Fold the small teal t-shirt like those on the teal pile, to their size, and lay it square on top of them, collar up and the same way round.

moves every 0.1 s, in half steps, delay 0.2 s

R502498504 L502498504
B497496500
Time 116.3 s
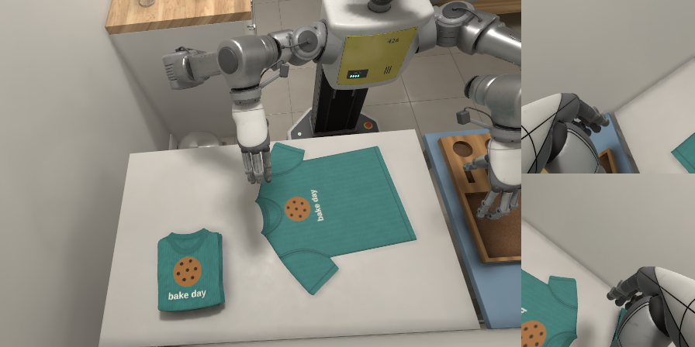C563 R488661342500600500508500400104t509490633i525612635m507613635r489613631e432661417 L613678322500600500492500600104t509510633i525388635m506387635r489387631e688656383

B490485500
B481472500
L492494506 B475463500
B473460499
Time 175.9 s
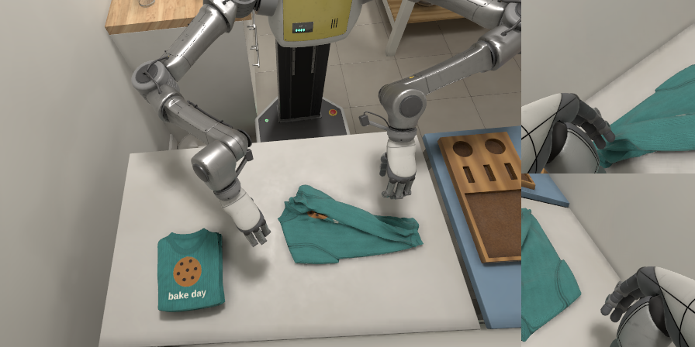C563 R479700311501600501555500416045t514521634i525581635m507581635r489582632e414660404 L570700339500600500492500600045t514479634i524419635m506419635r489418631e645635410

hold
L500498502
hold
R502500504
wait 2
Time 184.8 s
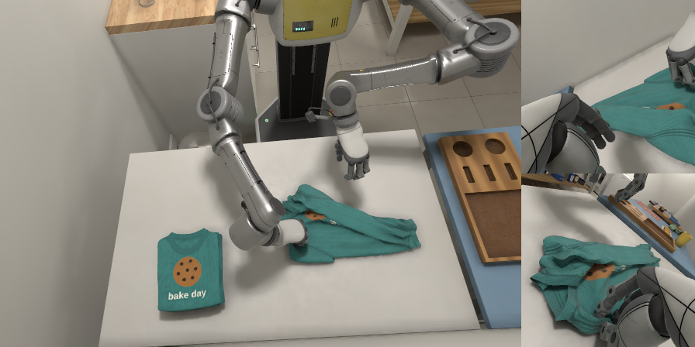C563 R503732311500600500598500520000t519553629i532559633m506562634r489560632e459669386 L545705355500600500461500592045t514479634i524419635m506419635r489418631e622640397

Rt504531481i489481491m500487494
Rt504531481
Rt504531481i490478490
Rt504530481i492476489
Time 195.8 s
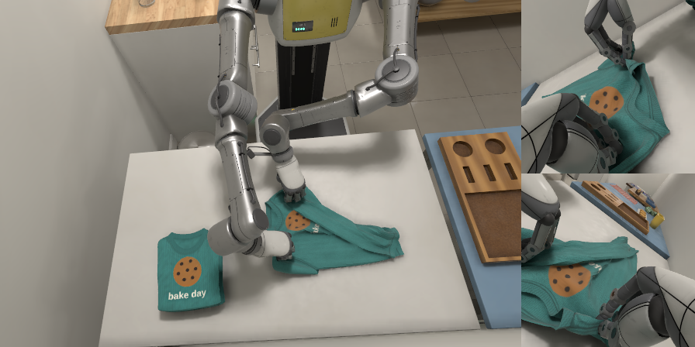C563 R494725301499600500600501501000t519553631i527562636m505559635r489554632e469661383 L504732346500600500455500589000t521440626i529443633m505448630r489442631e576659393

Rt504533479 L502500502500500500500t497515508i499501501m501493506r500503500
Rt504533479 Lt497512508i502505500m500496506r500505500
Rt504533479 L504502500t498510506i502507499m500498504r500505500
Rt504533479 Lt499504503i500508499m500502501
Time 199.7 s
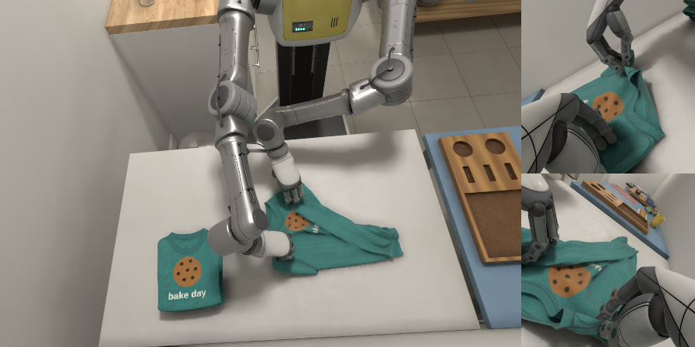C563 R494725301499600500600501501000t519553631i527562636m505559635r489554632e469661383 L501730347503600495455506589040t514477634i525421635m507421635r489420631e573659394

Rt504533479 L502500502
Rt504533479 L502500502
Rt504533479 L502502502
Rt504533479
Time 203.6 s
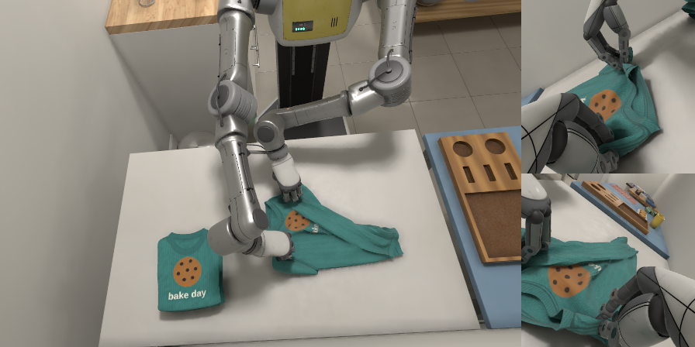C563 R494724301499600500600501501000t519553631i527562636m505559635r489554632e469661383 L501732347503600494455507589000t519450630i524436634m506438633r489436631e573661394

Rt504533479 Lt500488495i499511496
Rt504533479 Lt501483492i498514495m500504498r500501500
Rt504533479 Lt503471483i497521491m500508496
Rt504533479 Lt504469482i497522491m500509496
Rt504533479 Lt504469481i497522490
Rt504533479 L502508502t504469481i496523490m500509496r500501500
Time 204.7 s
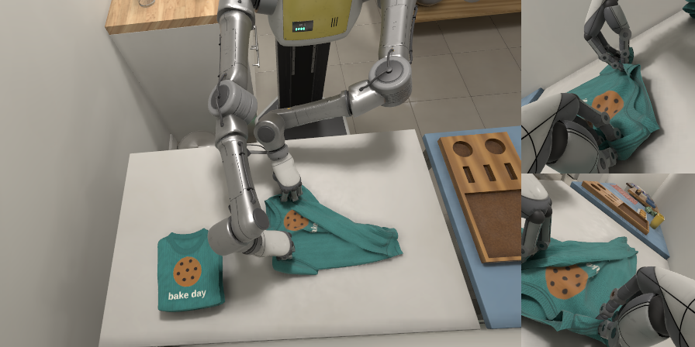C563 R494725301499600500600501501000t519553631i527562636m505559635r489554632e469661383 L501732347503600494455507589000t519447629i532441634m506440633r489441631e573661394

Rt504533479 Lt503472482i498528487r500501500
Rt504533479 Lt503472482
Rt504533479 Lt503472482
Rt504533479 Lt503472482
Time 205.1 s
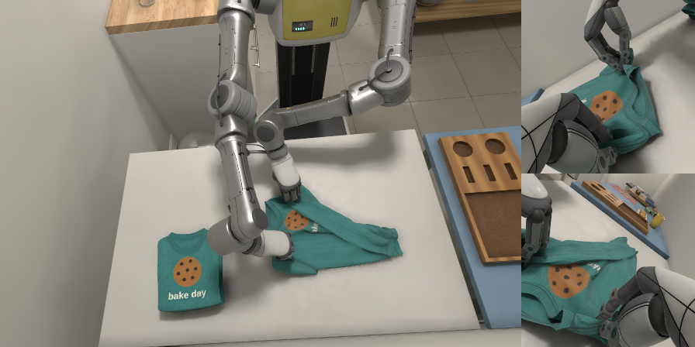C563 R494724301499600500600501501000t519553631i527562636m505559635r489554632e469661383 L501732347503600494455507589000t520445629i524434636m506442633r489443631e573660394

Rt504533479 L502508504t503472482
R501494508500502500500t504533479e482514504 L503502506t503472482
R501490510t504533479 L505496508t503472482
R499484512500504500500t504533479 L509484513504502502500t503472482
R499478512500506500500t504533479 L513470517506502502500t503472482
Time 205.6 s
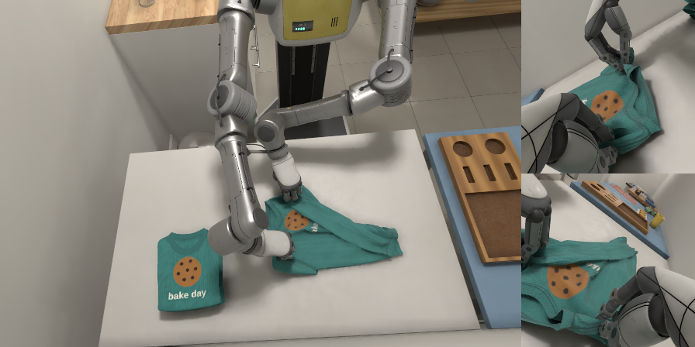C563 R494724301499600500600501500000t519553631i527562636m505559635r489554632e464663384 L502731347503600494455507589000t520445629i524434636m506441633r489443631e573660394

R501472514498508498500t504533479 L518460520506502502500t503472482
R501468516498510498500t504533479 L520452520506504502500t503472482
R497466518500512498500t504533479 L522450520506504500500t503472482
R499464516500514498500t504533479 L524448522504504500500t503472482e533466495
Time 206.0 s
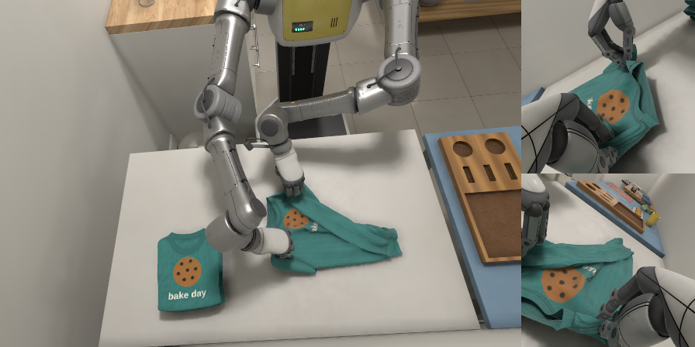C563 R493720303499600500600501495000t519553631i527562636m505559635r489554632e453668387 L504725351501600497457503590000t520445629i524434636m506441633r489443631e580656393

R499462516500514500500t504533479 L526448520504506502500t503472482e537464495
R501460518500514500500t504533479 L529448518504506500500t503472482
R500458520500516500500t504533479 L531448519502506500500t503472482
R500456522500516498500t504533479 L531448517500506500500t503472482
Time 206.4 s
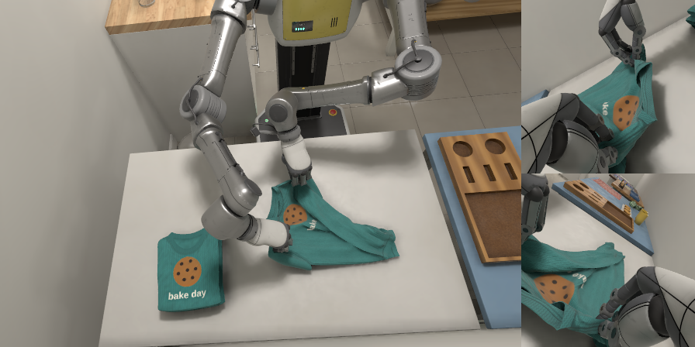C563 R492712306499600500599501485000t519553631i527562636m505559635r489554632e443670390 L510714355499600500461500592000t520445629i524434636m506441633r489443631e588649391

R502452524500516498500t504533479 L533448515500506500500t503472482
R502452526500518500500t504533479e469492510 L537448515502506498500t503472482
R502450528500520500500t504533479e465486511 L541450515502508498500t503472482
R502446530500520500500t504533479e469490513 L541448513500508500500t503472482
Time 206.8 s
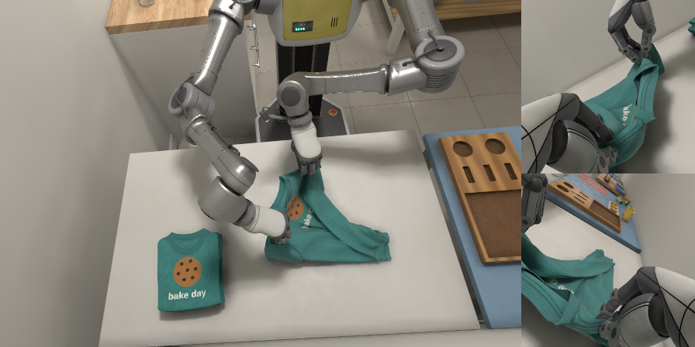C563 R492704310500600500597500474000t519553631i527562636m505559635r489554632e437671393 L515704357499600500464500593000t520445629i525435636m506441633r489443631e595644392

R503444534500520500500t504533479 L541448513500508500500t503472482
R505446537502520500500t504533479 L543448514502508500500t503472482e547462512
R503446536502520500500t504533479 L543448514502508500500t503472482e547464514
R503444536500520498500t504533479 L541448515500508500500t503472482i496528487
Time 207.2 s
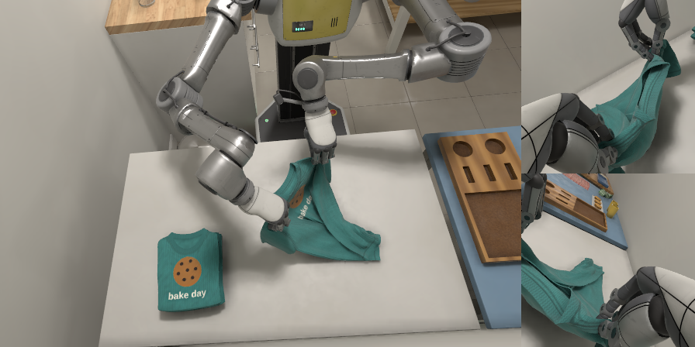C563 R493691317500600499591500458000t519553631i527562636m505559635r489554632e427668397 L525692361500600500471500596000t520445629i525435636m506441633r489443631e609634394

R503444538500520500500t504533479 L541446515500508498500t503472482
R505446541500522500500t504533479 L541446515500508498500t503472482
R507444541500522500500t504533479 L539446515500510500500t503472482
R509444543502522500500t504533479 L539446517500510500500t503472482
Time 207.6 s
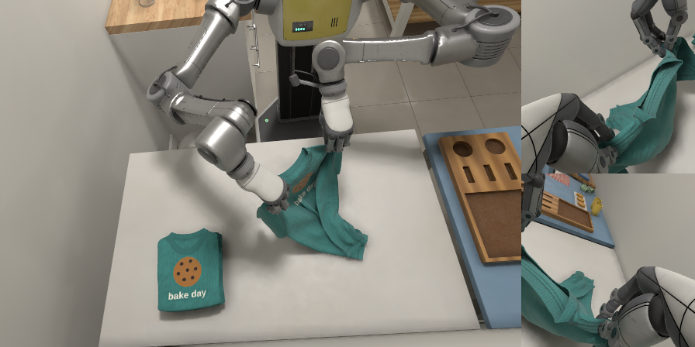C563 R493679325500600500583500444000t519553631i527562636m505559635r489554632e421664400 L534680363500600500477500597000t520445629i526435636m506441633r489443631e619627397

R510442547502522500500t504533479 L539444517502508500500t503472482
R510442549500522500500t504533479 L539442517502508500500t503472482
R512442553500522500500t504533479 L537442517500510498500t503472482
R514442555500522500500t504533479 L537442519500510498500t503473482e540466529
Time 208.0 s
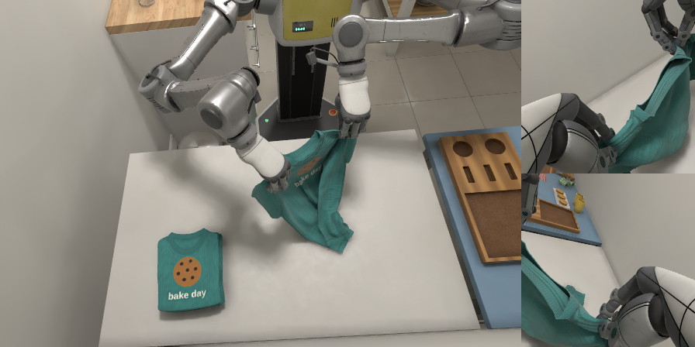C563 R495667334500600500572500431000t519553631i527563636m505559635r489554632e418659401 L542668366499600501484499599000t520445629i526435636m506441633r489443631e629621403

R516442555500522500500t504533478 L537442519502510500500t503473482e538468531
R516442555502522500500t504533478 L535442519500510500500t503472482e538474531
R516444555502522500500t504533479 L535444519500510500500t503472482e536476531
R516444555502522500500t504533479 L533446519500508500500t503473482
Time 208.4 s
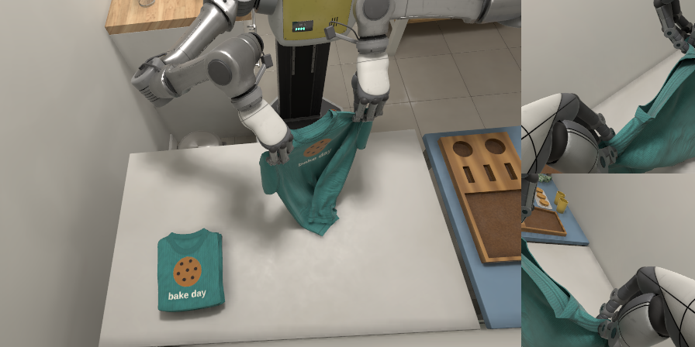C563 R498655346500600499559499419000t519553631i527563636m505559635r489554632e417652401 L550656370500600501492499600000t520445629i526435636m506441633r489443631e637614410

R516446553500520502500t504533479e504444496 L531448519500508500500t503473482
R516448551500518502500t504533478e498428504 L528448520500508498500t503473482
R514450551502516500500t504533478e497428508 L526450522500508498500t503473482
R512450551502514500500t504533479e501426510 L524452522500508500500t503473482
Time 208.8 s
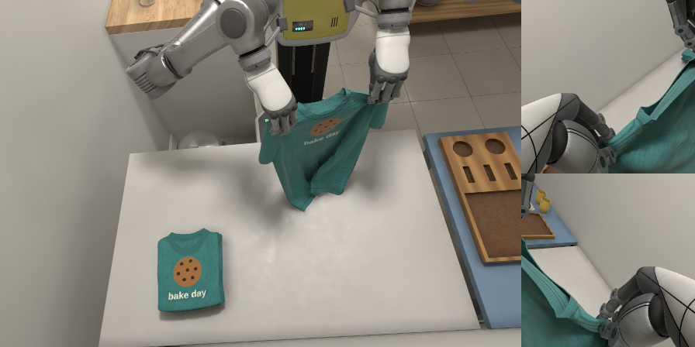C563 R501643357500600499545499411000t519553631i527563636m505559635r489554632e417639401 L557644374500600500498500600000t520445629i526435636m506441633r489443631e644609417

R514452549500514500500t504533479e503426512 L524452520502508500500t503473482
R516454549500514500500t504533479e505426514 L522454520502506500500t503473482
R514458547502512500500t504533478e503430518 L520458522500506500500t503473483
R513460543502512500500t504533478e505436518 L518462520500506500500t503473483
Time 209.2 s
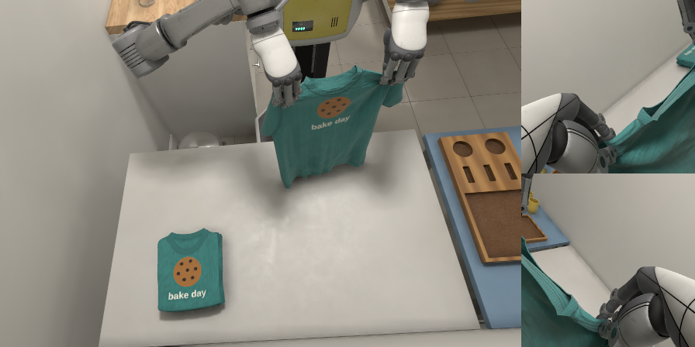C563 R504633368500600499535500406000t519553631i527563636m505559635r489554632e417623404 L562634378500600501504499600000t520445629i527435636m506441633r489443631e649604423

R511466537500510500500t504533479e507450515 L515468517500504500500t503473482
R508474529500506500500t504533479e505462512 L511476515500504500500t503473482
R504482520500504500500t504533479e501470512 L505484510t503473482
R503488512t504533479e501478510 L503488506t503473482
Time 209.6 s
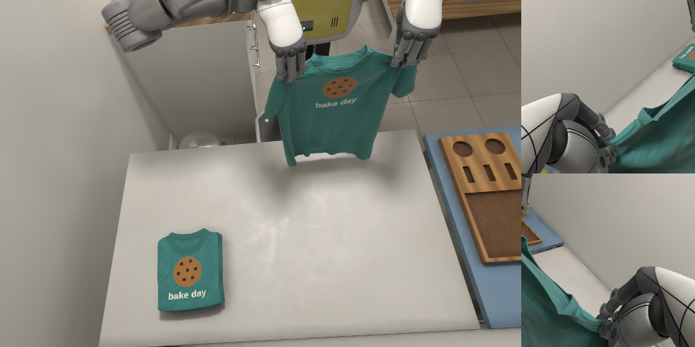C563 R507625376500600500527500404000t519553631i527563636m505559635r489554632e418610408 L565627382500600501508499600000t520445629i527435636m506441634r489443631e652602427

Rt504533478 Lt503473482
R500498504t504533478 Lt503473482
Rt504533479 Lt503473483
Rt504533479 Lt503473483
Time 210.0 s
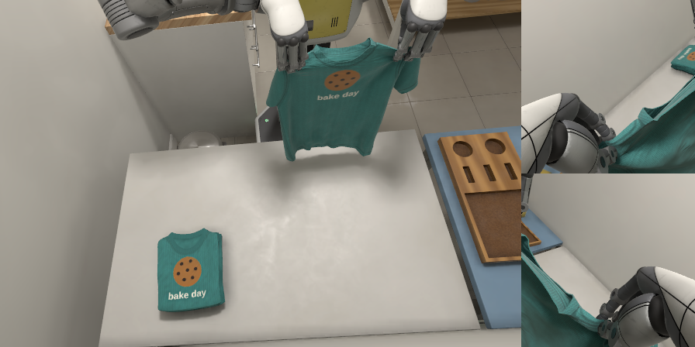C563 R507623378500600500526500403000t519553631i527563636m505559635r489554632e418607409 L566625382500600501509499600000t520445629i527435636m506441634r489443631e652602428

Rt504533479 Lt503473482
Rt504533478 Lt503473482
R500498502t504533478 Lt503473482
Rt504533479 Lt503473482
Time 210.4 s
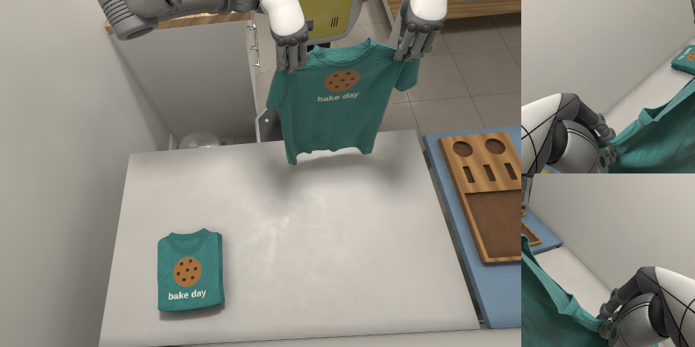C563 R507623378500600500526500403000t519553631i527563636m505559635r489554632e418607409 L566625382500600501509499600000t520445629i527435636m506441634r489443631e652601428

Rt504533479 Lt503473482
Rt504533479 Lt503473482
Rt504533478 Lt503473482
Rt504533478 Lt503473482
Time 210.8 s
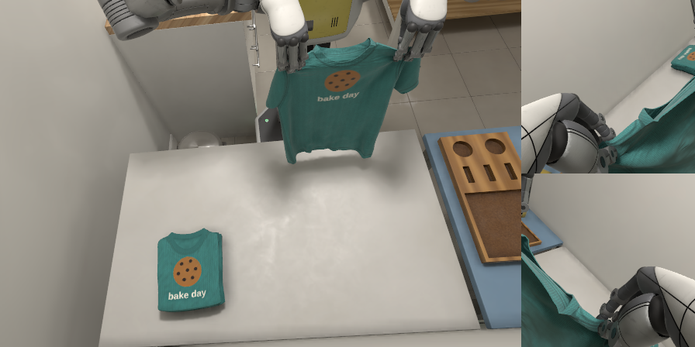C563 R507623378500600500526500403000t519553631i527563636m505559635r489554632e418607409 L566625382500600501509499600000t520445629i527435636m506441634r489443631e652601428

Rt504533479 Lt503473482
Rt504533479 Lt503473482
Rt504533479 Lt503473482
Rt504533478 Lt503473482
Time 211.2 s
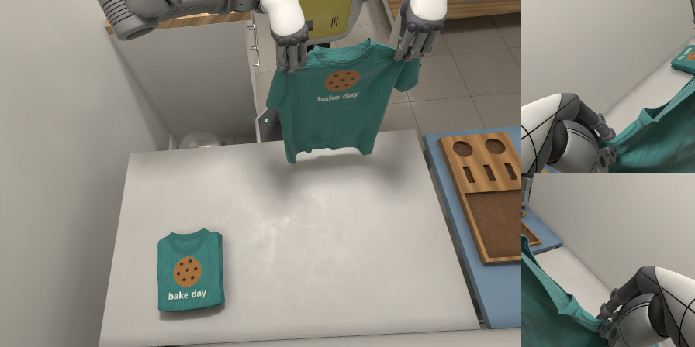C563 R507623378500600500526500403000t519553631i527563636m505559635r489554632e418607409 L566625382500600501509499600000t520445629i527435636m506441634r489443631e652601428

Rt504533478 Lt503473482
Rt504533479 Lt503473482
Rt504533479 Lt503473482
Rt504533479 Lt503473482
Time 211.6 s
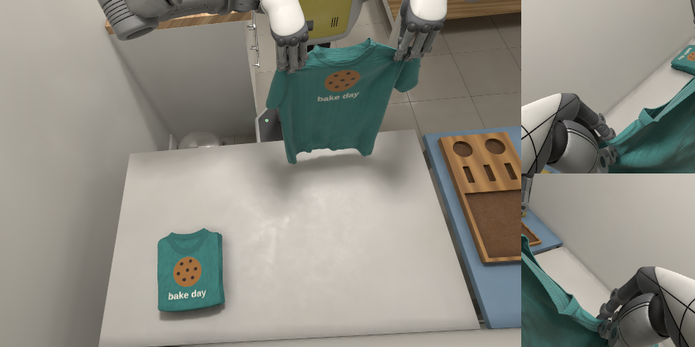C563 R507623378500600500526500403000t519553631i527563636m505559635r489554632e418607409 L566625382500600501509499600000t520445629i527435636m506441634r489443631e652601428

Rt504533478 Lt503473482
Rt504533478 Lt503473482
R500500504500502500500t504533479 L500500504t503473482
R500504506t504533479 L499504508t503473482
R499508510500502500500t504533479 L499508512498498500500t503473482
R497516512500504500500t504533478 L499514514t503473482
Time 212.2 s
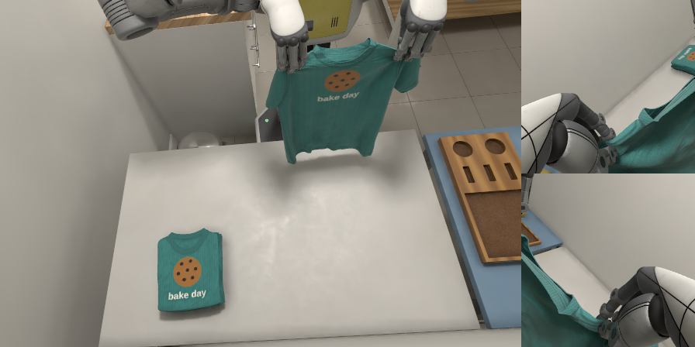C563 R507624379500600500525500403000t519553631i527563636m505559635r489554632e418607409 L566625383500600501509499600000t520445629i527435636m506441634r489443631e652602428

R497524512500504500500t504533478 L499520516498496500500t503473482
R497530510500504500500t504533479 L499528512t503473482
R500532502500504500500t504533479 L500532502500498498500t503473482
R501534488t504533479 L503532484t503473482
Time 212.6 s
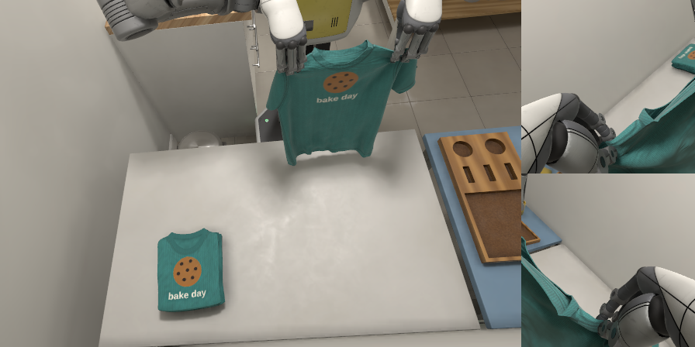C563 R507628380500600500523500403000t519553631i527563636m505559635r489554632e417609409 L566629385500600499507501600000t520445629i527435636m506441634r489443631e653603428

R502534474t504533478 L505532468t503473482
R503534458t504533478 L504534454t503473482
R504532448t504533479 L504534446t503473482
R505532444t504533479 L505534444t503473482
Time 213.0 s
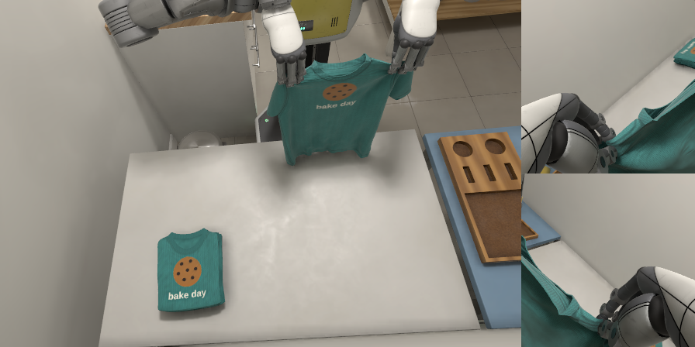C563 R507636376500600500521500402000t519553631i527563636m505559635r489554632e417614407 L566637380501600500506500600000t520445629i527435636m506441634r489443631e653608424

R504534446t504533479 L506534446t503473482
R504534452t504533478 L504534452t503473482
R504534456t504533478 L505534458t503473482
R503536458t504533479 L505536458t503473482
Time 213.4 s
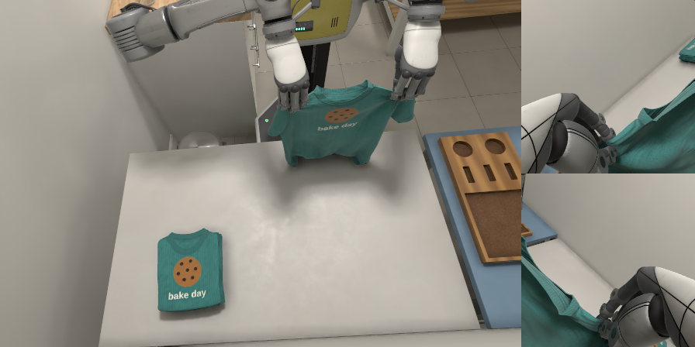C563 R508644364500600501522501402000t519553631i527563636m505559635r489554632e419621403 L567645368501600501506499600000t520445629i527435636m506441634r489443631e652615420

R503536458t504533479 L503536458t503473482e497528486
R503538458t504533479 L503538458t503473482e499526488
R501538458t504533478 L503536460t503473482
R503538458t504533478 L503538460t503473482
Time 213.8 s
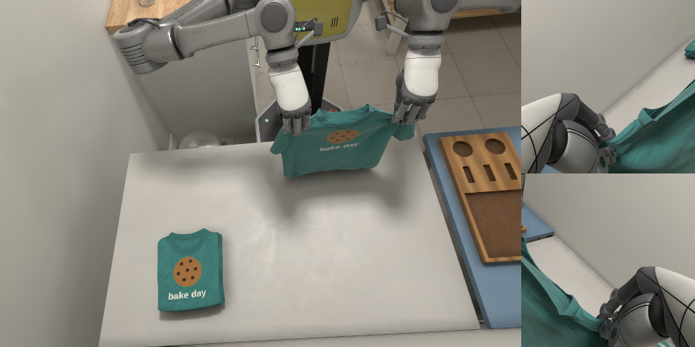C563 R509652354500600501522501402000t519553631i527563636m505559635r489554632e420627400 L568653358501600500506500600000t520445629i527435636m506441634r489443631e651620417

R503538460t504533479 L505538460t503473482
R503538460t504533479 L505540460t503473482
R503540460t504533479 L503538460t503473482
R503540460t504533478 L503538460t503473482
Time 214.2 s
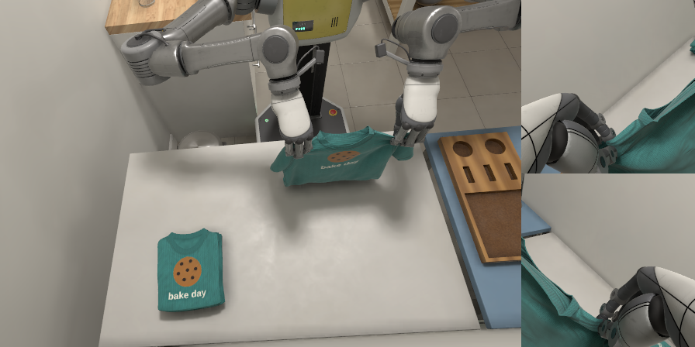C563 R510661344500600501522501402000t519553631i527563636m505559635r489554632e422634398 L569662349501600500506500600000t520445629i527435636m506441634r489443631e649627414

R503538460t504533478 L505540460t503473482
R503540460t504533479e515524489 L503540460t503473482
R503538460t504533479e517518489 L505540460t503473482
R503538460t504533479e515526489 L503538460t503473482
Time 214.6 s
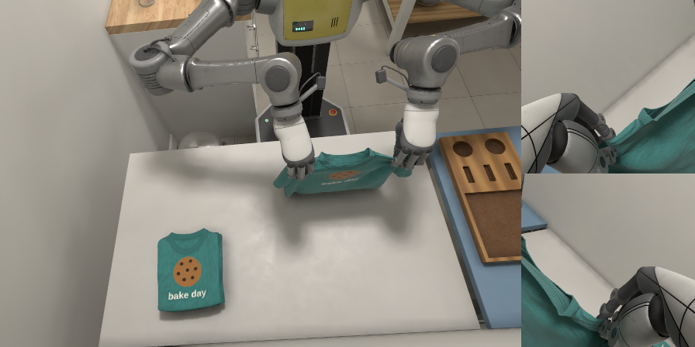C563 R511670335500600501522501402000t519553631i527563636m505559635r489554632e425639396 L569671339501600501506499600000t520445629i527435636m506441634r489443631e647633411

R503538460t504533478e517526489 L503538460t503473482
R503540460t504533478e519528490 L503538460t503473482e485526487
R503538460t504533479 L505538460t503473482e483522487
R503536460t504533479 L505536460t503473482
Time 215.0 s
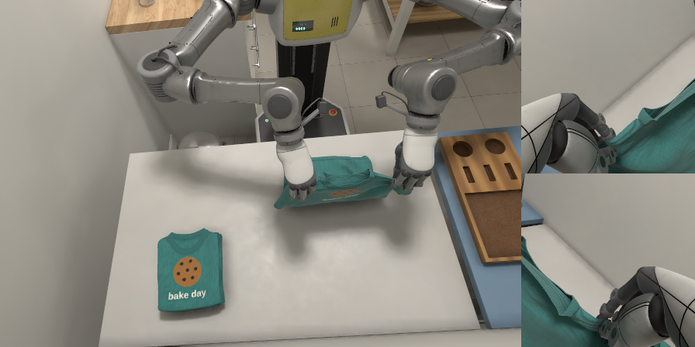C563 R511680326500600501522501402000t519553631i527563636m505559635r489554632e429644393 L570680330501600501506499600000t520445629i527435636m506441634r489443631e644638408

R503540460t504533479 L503540460t503473482
R503538458t504533478 L505538460t503473482
R503538460t504533478 L503538460t503473482
R503538460t504533479 L503540460t503473482
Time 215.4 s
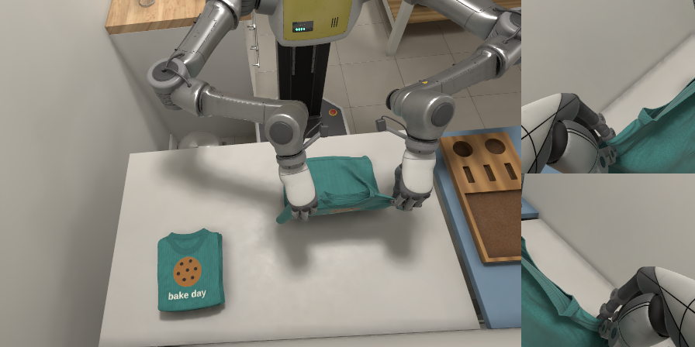C563 R512689317500600501522501402000t519553631i527563636m505559635r489554632e433649391 L571689321501600501506499600000t520445629i527435636m506441634r489443631e640643405

R503540460t504533479 L503540460t503473482
R503540460t504533479 L505538460t503473482
R501538460t504533478 L505538460t503473482
R503538460t504533478 L505540462t503473482
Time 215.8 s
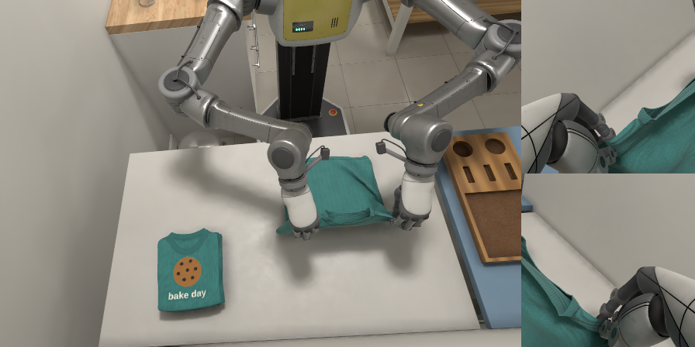C563 R513698307500600501522501402000t519553631i527563636m505559635r489554632e439655389 L572698312501600501506499600000t520445629i527435636m506441634r489443631e634649402

R503538460t504533479 L503538462t503473482
R503538462t504533479e541516489 L503538460t503473482e461522487
R503540462t504533479 L503538460t503473482e457518484
R503540460t504533478 L505538460t503473482
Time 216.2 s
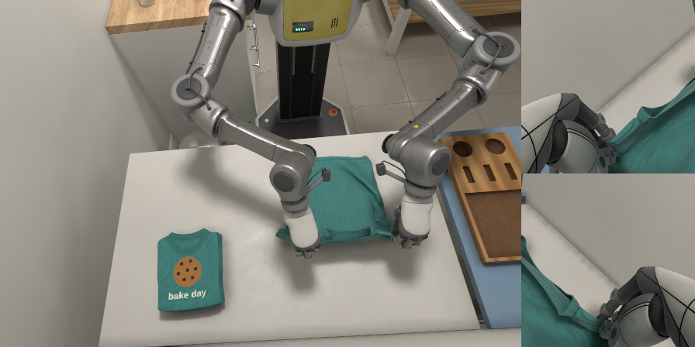C563 R514707298500600501522501402000t519553631i527563636m505559635r489554632e446659387 L572707303501600501506499600000t520445629i527435636m506441634r489443631e628654399

R501538460t504533478 L505538460t503473482
R503538460t504533479 L505538462t503473482
R503538462t504533479 L503538464t503473482
R503536464t504533479 L503538464t503473482
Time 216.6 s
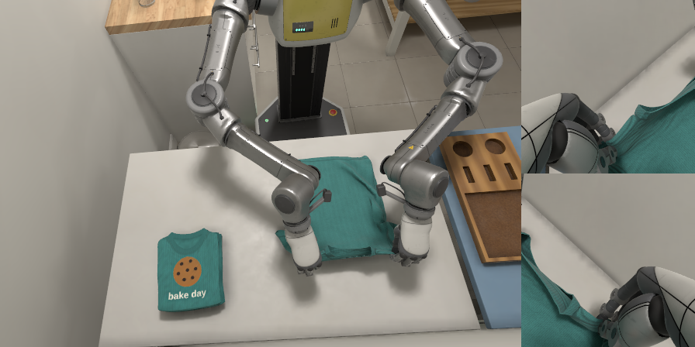C563 R514716289500600501522501402000t519553631i527563636m505559635r489554632e456663385 L573717294501600501506499600000t520445629i527435636m506441634r489443631e618659396

R503532468t504533478 L503534468t503473482
R502526474t504533478 L504526474t503473482
R502518480t504533479 L504520480t503473482
R501512488t504533479 L501512488t503473482
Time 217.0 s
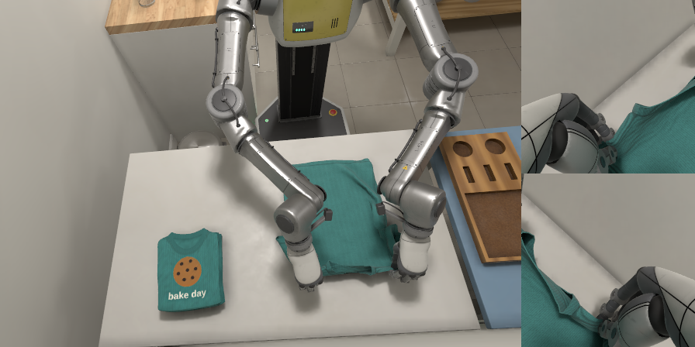C563 R515725281500600501522501402000t519553631i527563636m505559635r489554632e469666384 L574725286500600501506499600000t520445629i527435636m506441634r489443631e605663394

R498506496t504533478 L500506496t503473482
Rt504533478 Lt503473482
Rt504533478 Lt503473482
Rt504533479 Lt503473482
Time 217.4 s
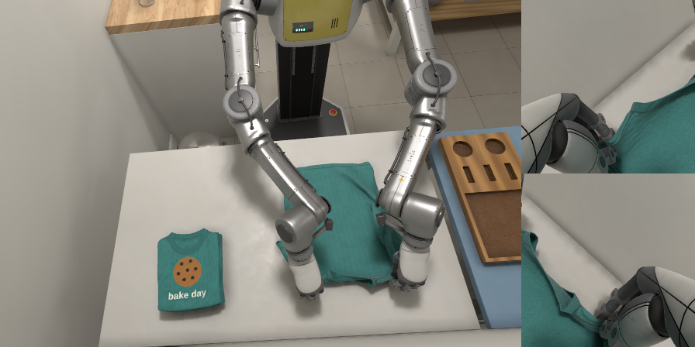C563 R515728277500600500522500402000t519553631i527563636m505559635r489554632e476666384 L574728282500600500506500600000t520445629i527435636m506441634r489443631e597664394

Rt504533479 Lt503473482
Rt504533478 Lt503473482
Rt504533478 Lt503473482
Rt504533478 Lt503473482
Rt504533479 Lt503473482
R497500508t504533479 L503500508t503473482
R496506506t504533478 L505506508t503473482
R496508502t503528483i494475488m501489494r500501500 L503514508t502477486i495524489m499508496r500499500e462502497
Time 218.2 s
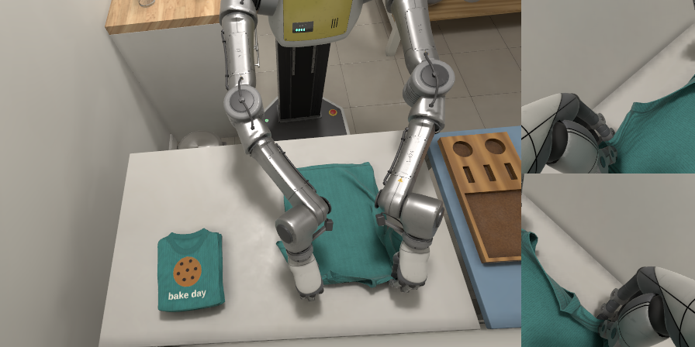C563 R515728277500600500522500402000t519553631i527563636m505559635r489554632e476667384 L574728282501600500506500600000t520445629i527435636m506441634r489443631e597665394

R500502498t500509494i496487494m501497497r500506500 L504508502t499495497i496514495m500501499r500495500e420494495
R500496500t497488502i498500499m501505500r500512500 L502490500498500500500t497515504i497501499m500494501r500491500e418494497
Rt497482503i498504499m501507500r500511500e560500507 L500486506t496521506i497498500m501493502r500492500e456498500
Rt496480504m501507501r500507500e550500508 Lt496522506i498498500m501493502
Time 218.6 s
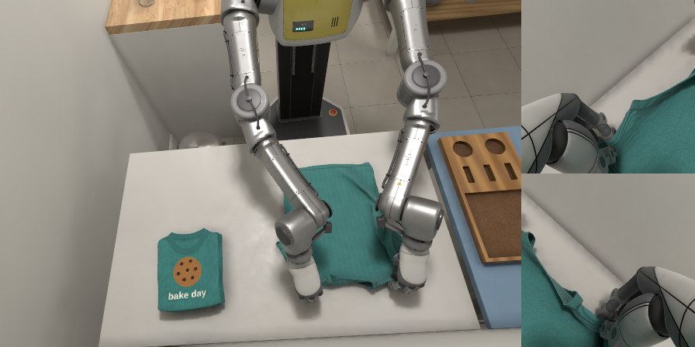C563 R515730276500600500522500402000t519552631i526563636m506560635r489558631e485666385 L575731281500600500507500600000t520445629i527435636m506440634r489440631e585664393

R503498514t498488502i500504500e536500505 Lm500497500
R505490510498500500500t499497500m500501500e512496499 Lt499503500i500499500m500499500r500499500
R504482504t500498500i500504500m500503500r500504500e483484493 Lt500502499i500496500m500497500r500496500
R495488508t499495500i500507500m500507500r500507500e469480487 Lt499505499i500493500m500493500r500492500
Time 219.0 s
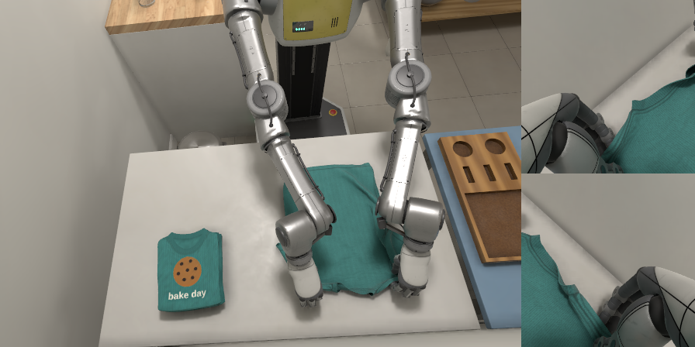C563 R515730275500600500522500402019t516532634i525567635m507567636r489567631e493665386 L575730280500600499506500600019t515468635i524433636m507433635r489433631e584663393

R489498513t499494500i500507500m500507500r500507500e479484492 Li500493500m500493500e500496500
Re494494498
Lr500498500
hold
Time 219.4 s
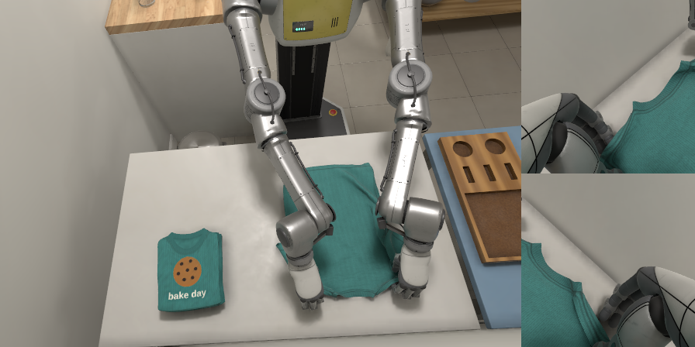C563 R515728274500600500522500402030t515528634i525574635m507574635r489574631e489662385 L575730280501600500506500600030t515472634i525426636m507426635r489426631e584663393

hold
hold
hold
R499486510496500500500t500498500i500501500m500501500r500501500e470492494 L499484508498500500500t500502500i500498500m500499500r500499500e545484496
R499478510494500500500t499495500i500504500m500505500r500505500 L501478512496500502500t499505500i500495500m500495500r500495500e585466495
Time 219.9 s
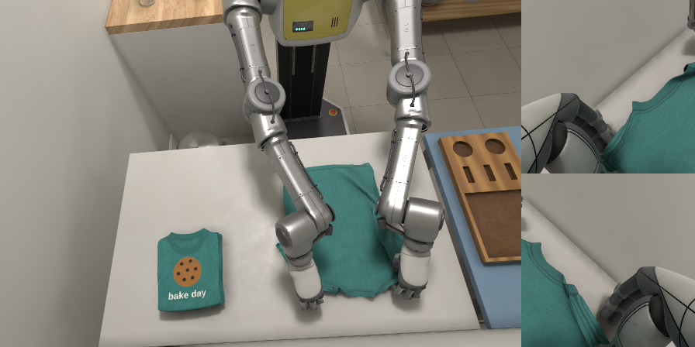C563 R515728274501600500522500402032t515527634i525575635m507575635r489575631e489661385 L575730280501600500506500600032t515473634i525426636m507425636r489424631e584663393

R495464516490500499500t499495500i500505500m500505500r500505500 L506470519494498502500t499505500i500495500e594462500
R494454522486500497500r500504500 L504460520490498503500
R490448525488498495500 L503448518488500503500
R486440527492496495500e440458501 L505442518490502501500t500501500
